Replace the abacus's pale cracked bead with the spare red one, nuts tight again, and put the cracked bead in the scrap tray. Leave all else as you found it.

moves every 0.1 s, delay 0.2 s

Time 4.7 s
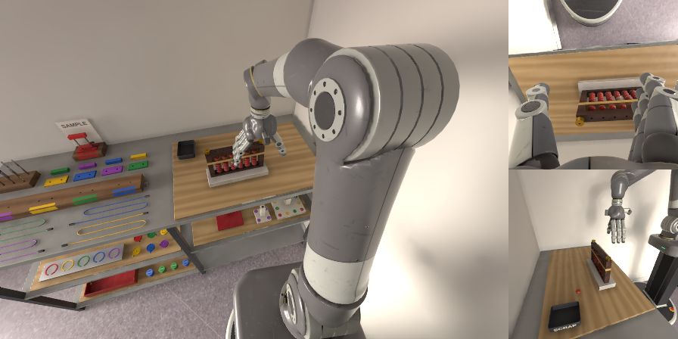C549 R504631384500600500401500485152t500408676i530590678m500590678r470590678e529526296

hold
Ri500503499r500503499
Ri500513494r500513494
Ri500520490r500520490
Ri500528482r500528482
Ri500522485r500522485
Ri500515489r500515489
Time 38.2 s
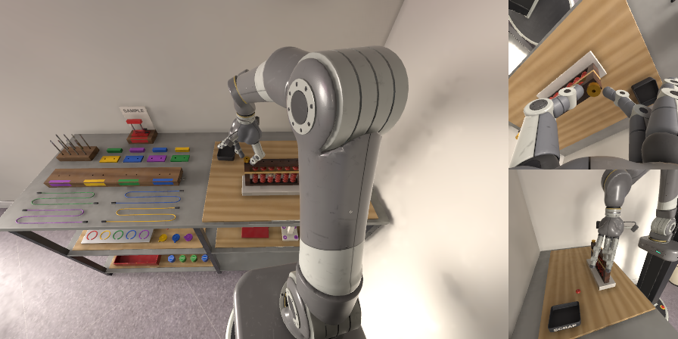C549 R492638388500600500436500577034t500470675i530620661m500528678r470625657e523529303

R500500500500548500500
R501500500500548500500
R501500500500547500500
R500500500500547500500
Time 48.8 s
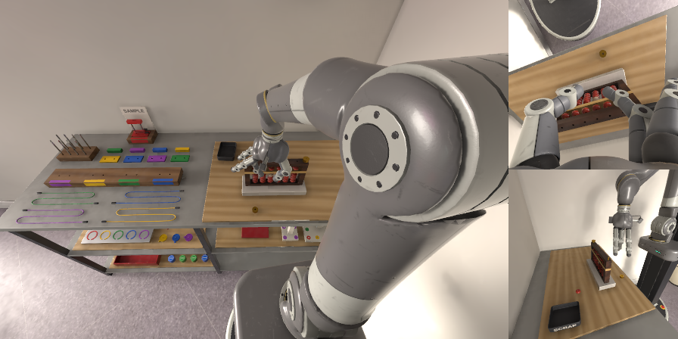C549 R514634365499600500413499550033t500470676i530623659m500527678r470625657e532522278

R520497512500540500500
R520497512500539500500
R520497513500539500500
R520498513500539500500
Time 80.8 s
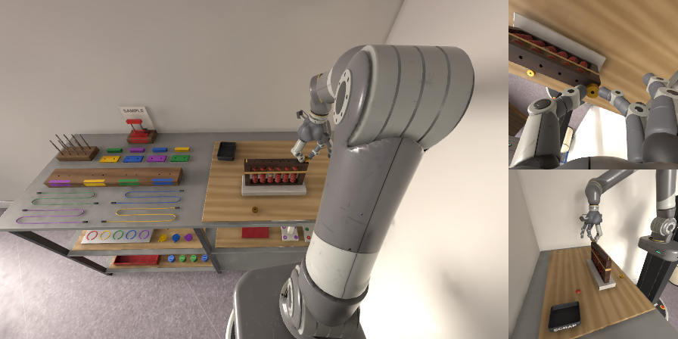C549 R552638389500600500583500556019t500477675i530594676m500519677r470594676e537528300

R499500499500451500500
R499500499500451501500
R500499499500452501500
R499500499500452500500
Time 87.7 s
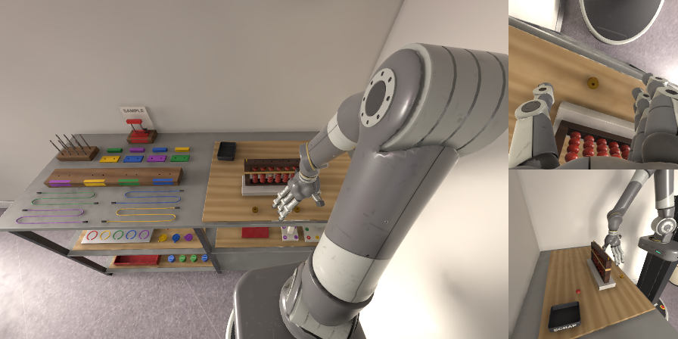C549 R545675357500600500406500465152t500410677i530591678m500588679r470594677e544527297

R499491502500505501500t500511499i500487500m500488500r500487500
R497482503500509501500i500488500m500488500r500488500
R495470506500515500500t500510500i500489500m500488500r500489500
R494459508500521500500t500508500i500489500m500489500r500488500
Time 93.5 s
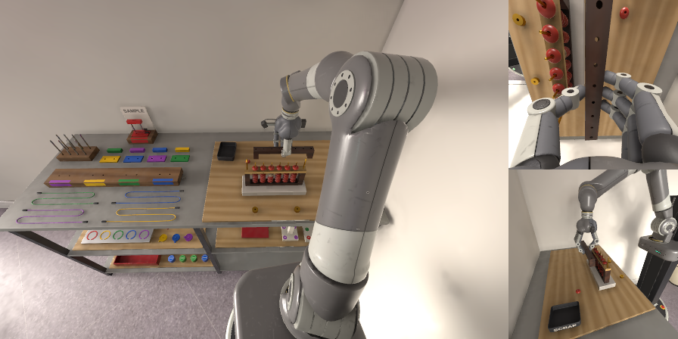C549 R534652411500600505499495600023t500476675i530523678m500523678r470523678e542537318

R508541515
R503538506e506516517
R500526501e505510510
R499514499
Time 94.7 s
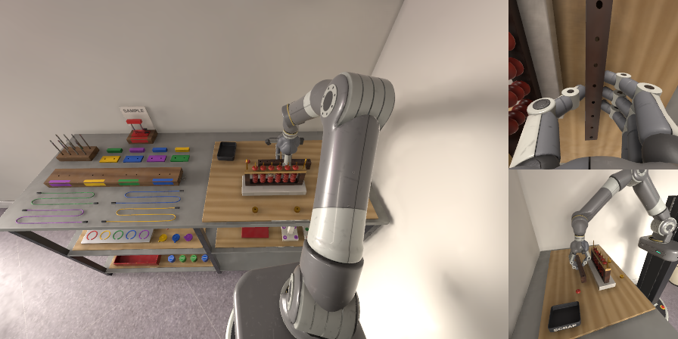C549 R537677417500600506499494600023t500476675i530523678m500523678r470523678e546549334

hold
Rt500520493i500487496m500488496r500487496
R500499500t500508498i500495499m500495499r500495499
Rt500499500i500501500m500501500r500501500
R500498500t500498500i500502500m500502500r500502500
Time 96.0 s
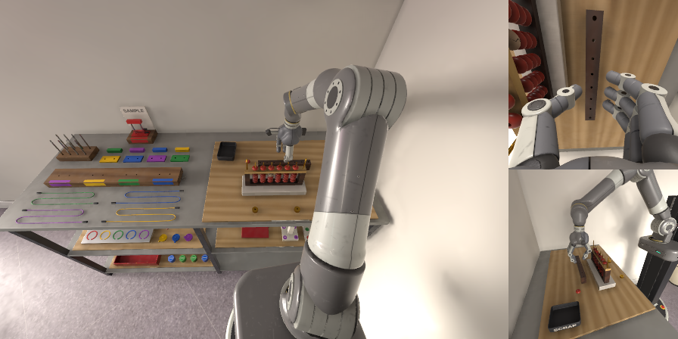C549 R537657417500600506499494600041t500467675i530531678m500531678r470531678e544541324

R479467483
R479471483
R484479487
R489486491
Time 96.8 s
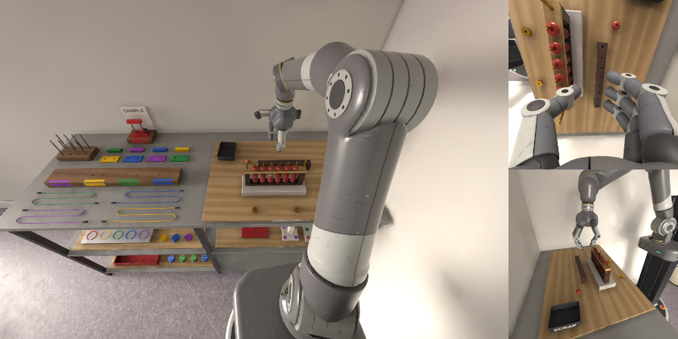C549 R525635407500600506499494600041t500466675i530531678m500531678r470531678e539533312

R500500500i500501500m500501500r500501500
Rt500491504i500514503m500509503r500513503
Rt500472507i500545502m500528505r500536503
Rt500454504i500566494m500542503r500571492
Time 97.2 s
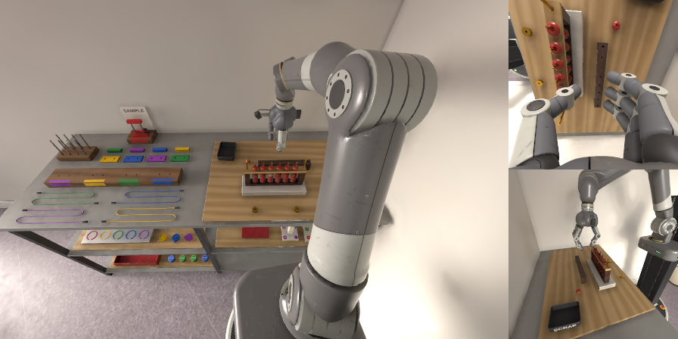C549 R525635408500600506499494600044t500465676i530534679m500533679r470534679e539533312

Rt500450497i500569483m500545498r500576479
Ri500547481m500535495r500557476
Ri500524486r500523487
Rt500490497i500514490r500511492
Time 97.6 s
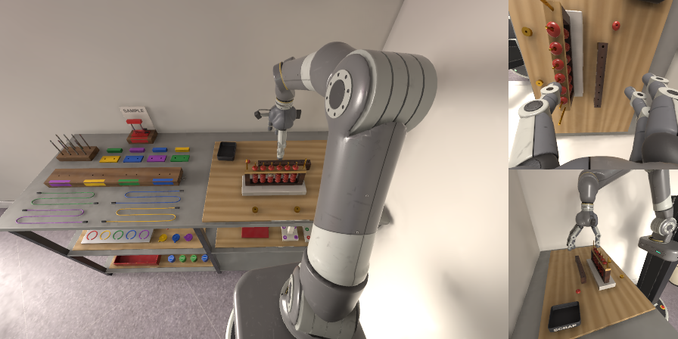C549 R525635408500600506499494600142t500416679i530608669m500582681r470613666e539533312

Ri500509493r500506495
R499500499t500502499i500508494m500497499
R493501494t500512500m500489500
R485502488m500489500r500501499
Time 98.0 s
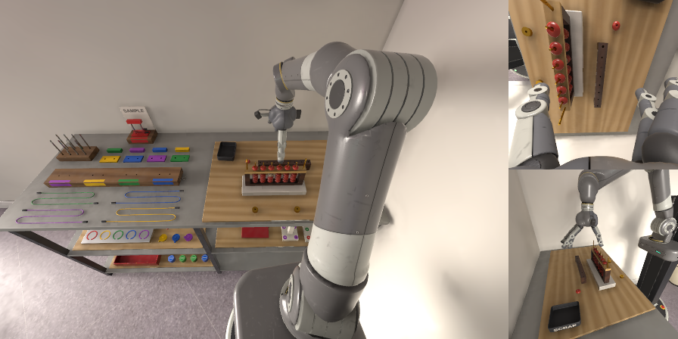C549 R525636407500600506499494600152t500410677i530624658m500588678r470623658e539533312

R474503479t500510499m500489500
R465505472t500508499m500490499
R461506468t500507499m500490499
R463505470t500506500m500489500
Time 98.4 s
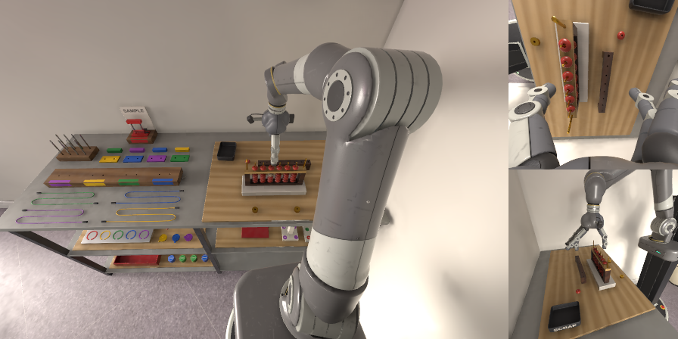C549 R512637397500600506499494600126t500423676i530625657m500572678r470623659e535530306

R471504477t500506500m500488500
R481503484t500507500m500487500
R491502492t500508500m500488500
Rt500509500m500488500
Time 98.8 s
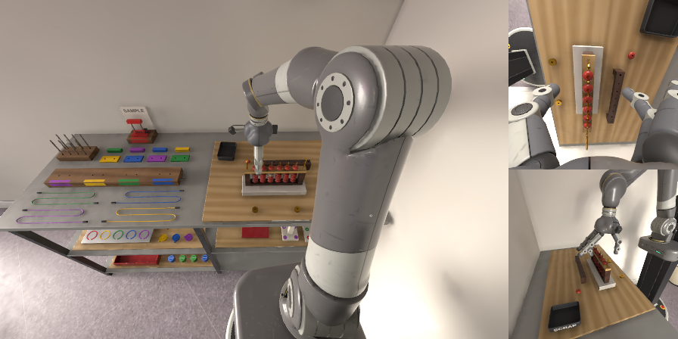C549 R501639388500600506499494600108t500429676i530625657m500560678r470623659e532527300

Rt500509500m500488500
Rt500509500m500488500
Rt500509500m500488500
Rt500510500m500488500
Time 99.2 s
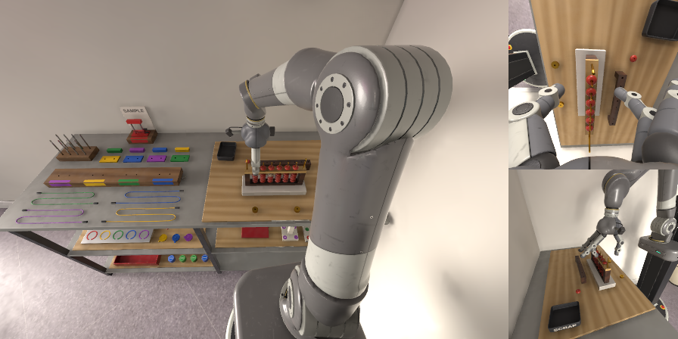C549 R501639388500600506499494600085t500438676i530625657m500546678r470623659e532527300

Rt500510500m500488500
Rt500509500m500490500
Rt500511500m500495500
Rt500512500m500496500
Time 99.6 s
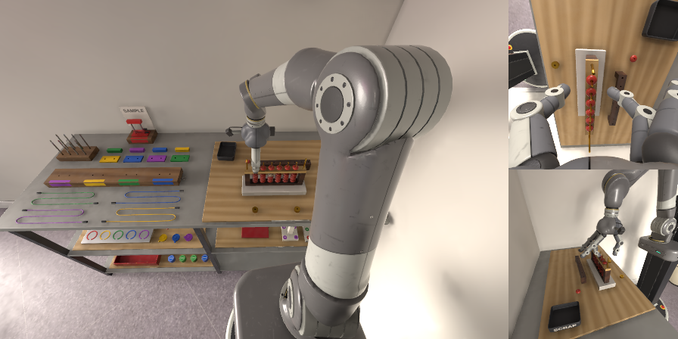C549 R501639388500600506499494600058t500449676i530625657m500531678r470623659e532527300

Rt500512500m500498500
Rt500512499
Rt500503499m500496499
Rt500511497i500497503m500483495r500499500
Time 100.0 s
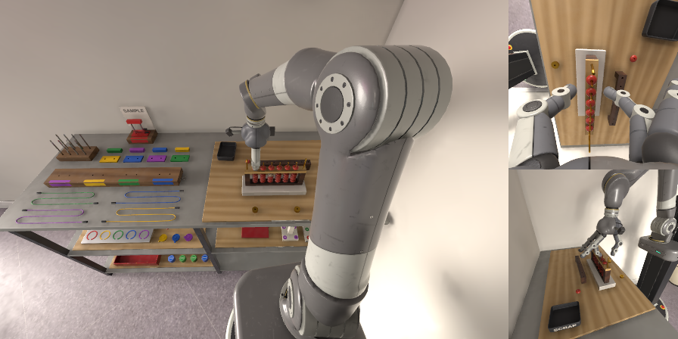C549 R501639388500600506499494600045t500461676i530625657m500529678r470623659e532527300

Rt500505500i500499500m500501500r500502498
hold
Rt500502501r500503497
Ri500502499m500504501r500505496
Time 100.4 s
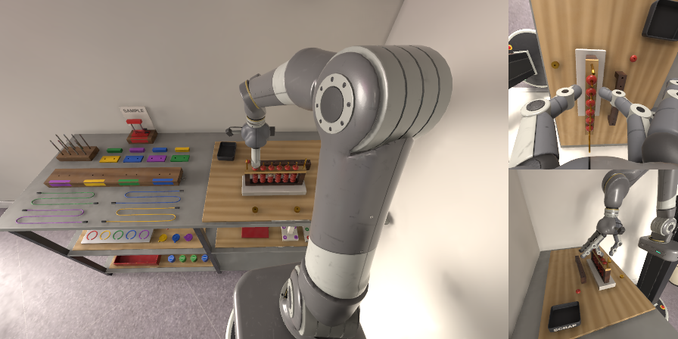C549 R501639388500600506499494600034t500468675i530623658m500525677r470621661e532527300

R500501500
R500507500
R500515499
R499521499
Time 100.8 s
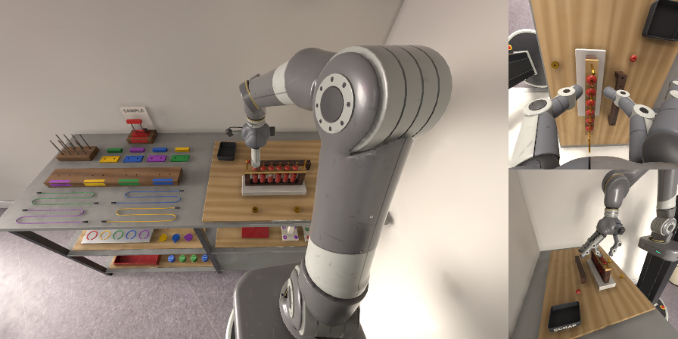C549 R501640388500600506499494600036t500469676i530625657m500529678r470623659e532528301

R499523500
R500520500
R501515500t500504500m500496500
R501508500t500507500m500493500
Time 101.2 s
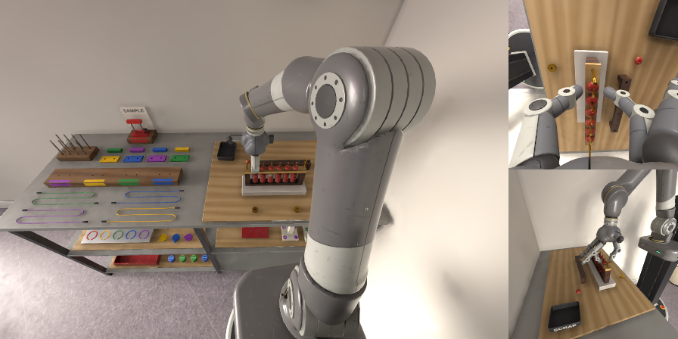C549 R500650387500600505499495600036t500469676i530625657m500529678r470623658e531529305

Rt500503500i500499501m500495499r500500499
R500500500t500502500i500500499m500498500r500501498
Rt500504500m500496500
hold
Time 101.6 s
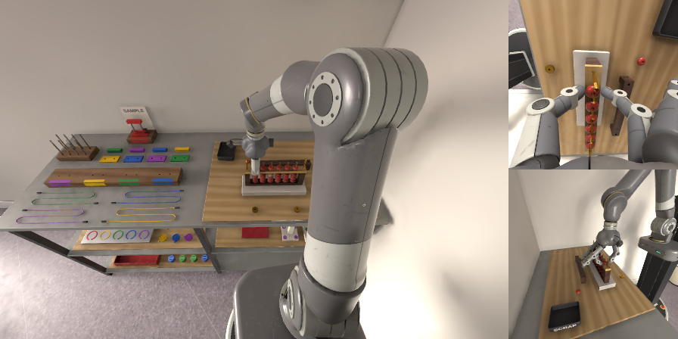C549 R500652388500600506499494600026t500474676i530623658m500524678r470620661e531530306

Rt500504500i500503498m500496500
Rt500501500m500497499r500505496
Rt500504498i500501499m500493497r500503498
R500498500t500506497i500494505m500488495r500498502
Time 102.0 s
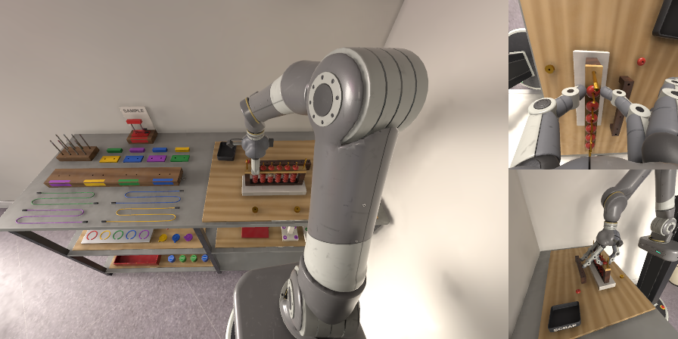C549 R500652388500600506499494600023t500475676i530623659m500522678r470620662e531530306

R500489500t500507497i500493506m500489496r500492506
R500478500t500508498i500492506m500489497
R500469500i500492506r500492506
R502467503i500492506r500492505
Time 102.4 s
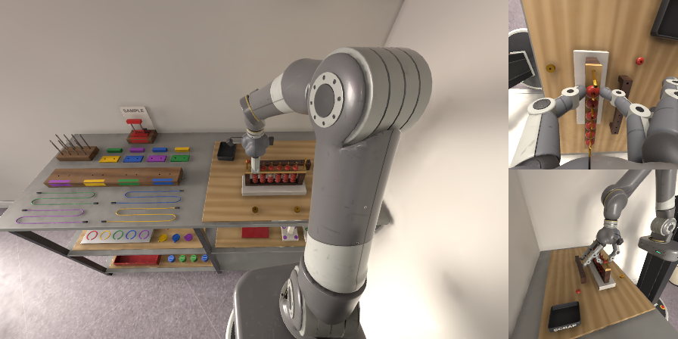C549 R500645388500600506499494600021t500476675i530615665m500521677r470614666e531529303

R510478519t500507498i500492505r500492505e506502507
R518495536i500492505r500493505
R523511546i500494504r500492504
R522522545i500493504r500495503
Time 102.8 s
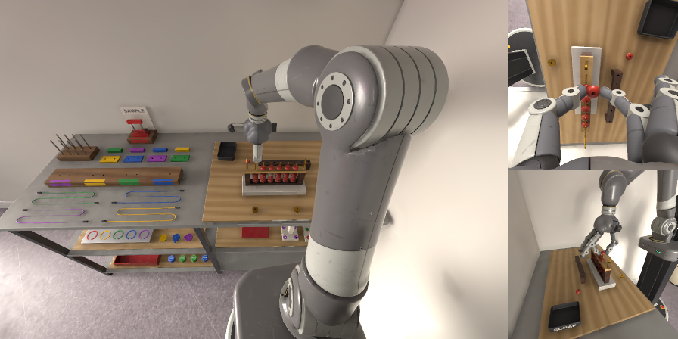C549 R506638398500600506499494600021t500476676i530606671m500521678r470606671e533530306

R519534537i500495503r500499500
R515545529501499500500i500498501r500497501
R510551521i500498501r500497501
R506549514
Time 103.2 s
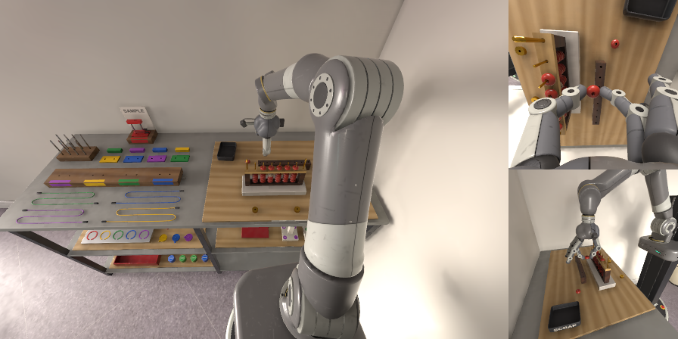C549 R513652413500600505498495600021t500476676i530601674m500521678r470602673e536540323

R503534507r500496502
R501518502
R500511500
R500512500
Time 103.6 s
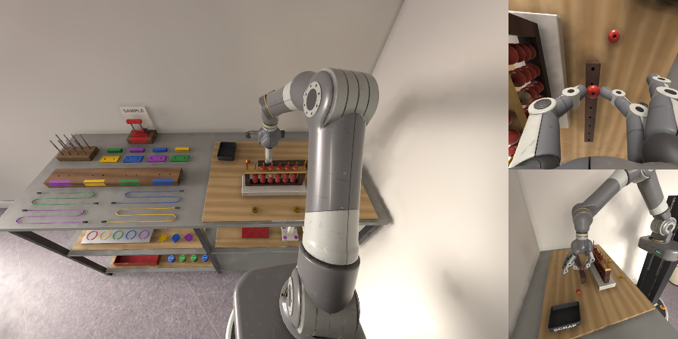C549 R515667417500600505498495600021t500476676i530600674m500521678r470597676e537546332

R500512500
R500510500t500505498i500499500m500491497r500499500
R500506500t500502499m500497499
R500503500t500499500i500501500m500501500r500501500
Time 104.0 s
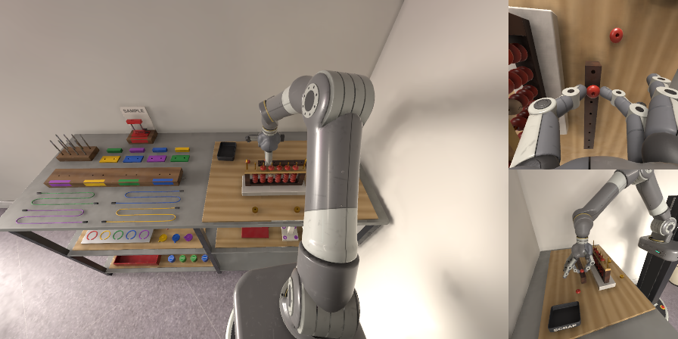C549 R515672417500600506498494600021t500476676i530599675m500521678r470595676e537548334

Rt500498500i500501500m500502500r500501500
Rt500497500m500503500
Rt500496500m500504500
Rt500494500i500512493m500505500r500514492
Rt500496500i500514491r500517490
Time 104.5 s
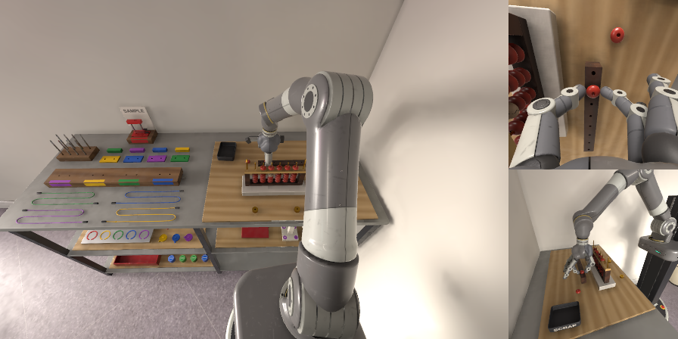C549 R515673417500600506498494600027t500474676i530600675m500524678r470596676e537549334

Ri500513492r500516490
R500492500i500513489r500515489
R500482500i500513490m500501500r500513490
R500467497r500510492
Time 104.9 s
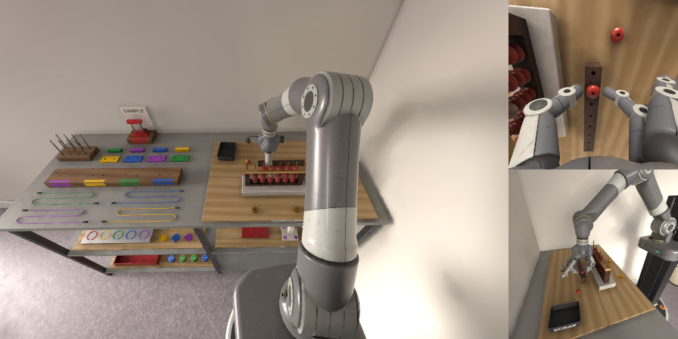C549 R515672417500600506498494600035t500469676i530614666m500528678r470614665e537548333

R499454493i500505495
R497446489r500503498e501479473
R496444486i500502499e501480471
R496453480
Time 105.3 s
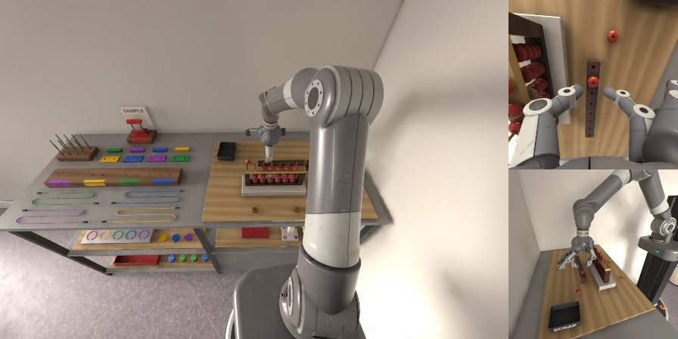C549 R515656415499600506498494600036t500469676i530623658m500529678r470623658e537540324

R494465472
R492482462
R490497455
R491505459
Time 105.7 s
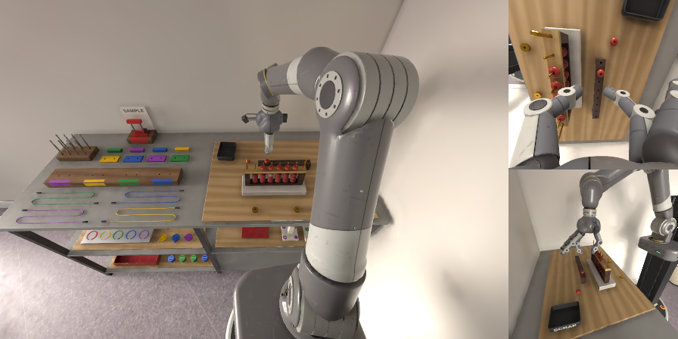C549 R512637404499600507498493600036t500469676i530625657m500529678r470625657e536531309

R494506469
R497504483499501500500
hold
hold
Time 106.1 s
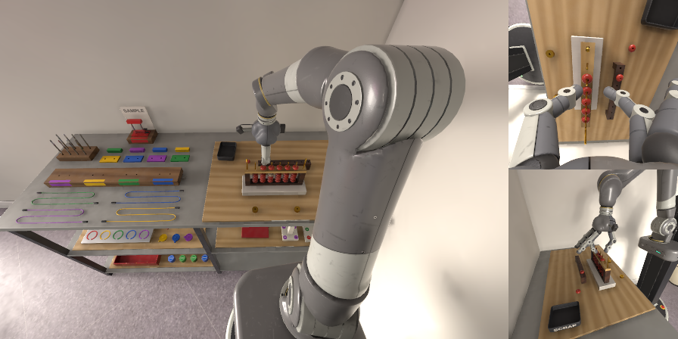C549 R509639388500600507498493600036t500469676i530625657m500529678r470625657e534527298

hold
R500500500
hold
hold
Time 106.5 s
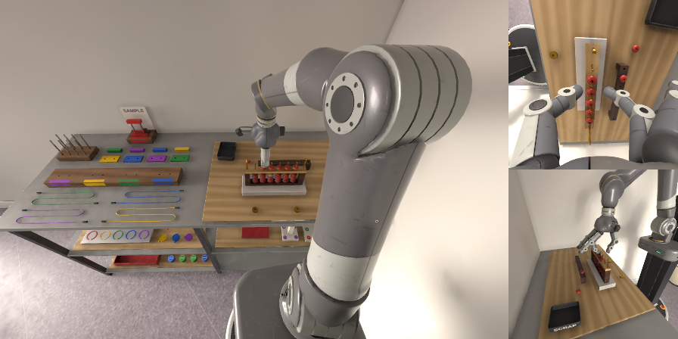C549 R509639388500600506499494600036t500469676i530625657m500529678r470625657e534527298

R500508500
R500516500
R500521500
R500523499
R500520499
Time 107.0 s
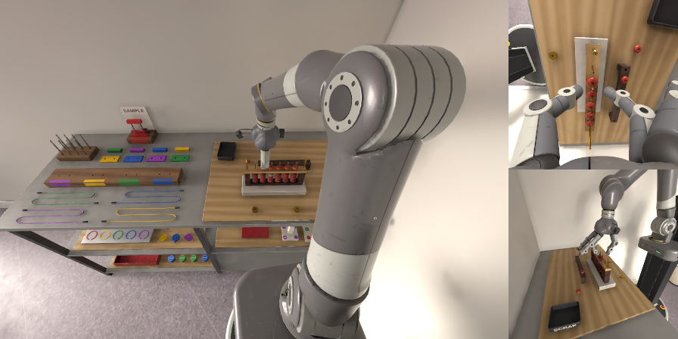C549 R509645388500600506499494600036t500469676i530625657m500529678r470625657e534528301

R500515500t500504500m500496500
R500508500m500497500
R500503500t500503499i500498502m500494498r500498502
Rt500503500i500499500m500497500r500499500
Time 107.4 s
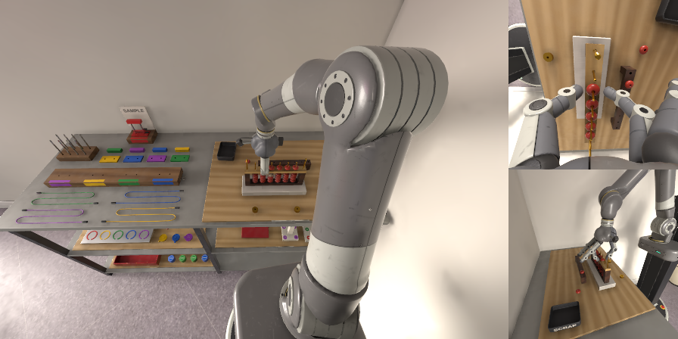C549 R509652388500600506499494600033t500470676i530625657m500528678r470625657e534529305

Rt500504500m500496500
Ri500500499m500497501r500501499
Rt500504500m500496500
Rt500501500m500499500
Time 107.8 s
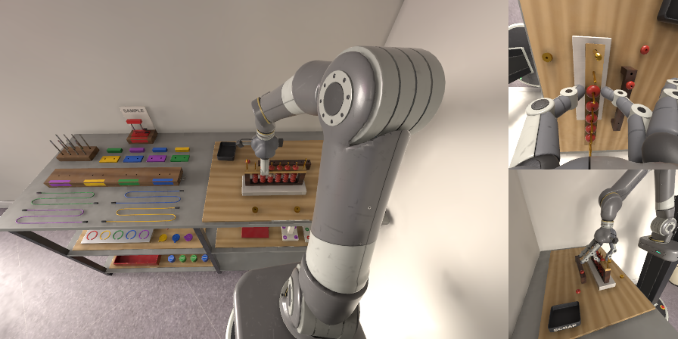C549 R509652388500600506499494600025t500474676i530620661m500523678r470620661e534529305

Rt500503499i500504497m500495498r500502498
R500498500t500506498i500499500m500490496r500496503
R500489500t500507498i500495504m500489496r500492506
R500478500t500508498i500492506m500489497r500491507
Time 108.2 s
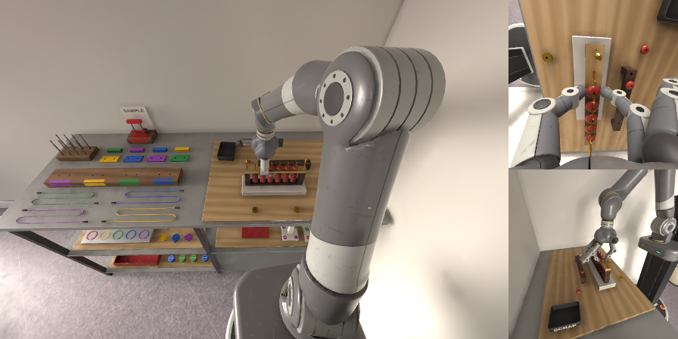C549 R509652388500600506499494600022t500475676i530620661m500522678r470621661e534529304

R500469499i500492506r500494504
R501467503i500492506r500498502
R509478519i500492505
R519494537i500492505m500489496r500502499
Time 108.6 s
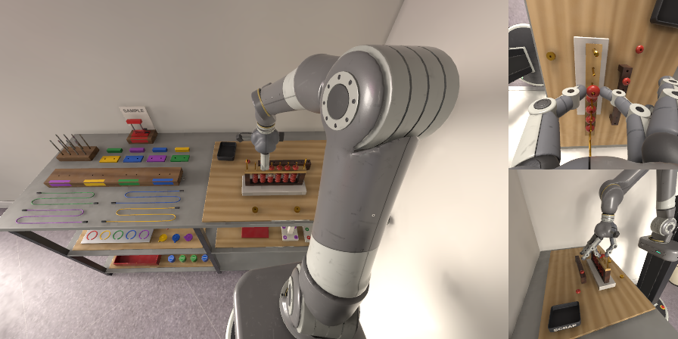C549 R509641388500600506498494600021t500476676i530612667m500521678r470607671e534527299

R524511546i500495503
R523522545i500495503r500499500
R519534537
R515545529e510523537
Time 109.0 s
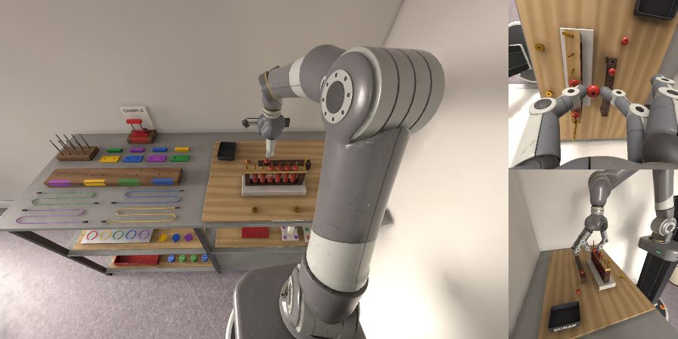C549 R518642406500600505499495600021t500476676i530604672m500521678r470607671e537534314

R511551521e509523533
R508549515
R503534507
R501518502
